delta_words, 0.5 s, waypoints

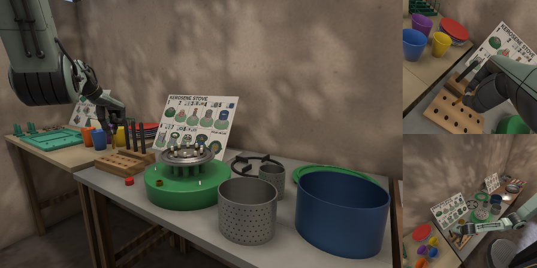R -369 204 897, 0 100 1, 51 -1 86, 0, tips 19 42 148, 22 65 151, 8 52 82, -13 48 74. Base. Camera 357, -1 25 97, 100 3 0

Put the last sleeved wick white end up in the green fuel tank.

R right 88 up 28 near 73 cw 12 open 1t501508498i501490497m500500495r500502495
